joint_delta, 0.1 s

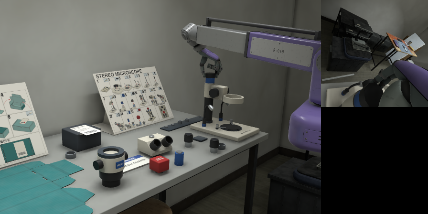R joints 27 93 290 -35 -107 109, 660 -428 264, 0 0 -100, -79 -62 0, 42, tips 13 19 122, 23 78 123, 6 75 123, -8 30 74, -17 31 65. Torso joints 700. Base. Camera -48 1162 530, 51 -82 -24, -85 -53 3

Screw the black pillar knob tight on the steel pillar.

R502499508508479533501t501500500i500501500m500501499r500500500l500500501 B500500500
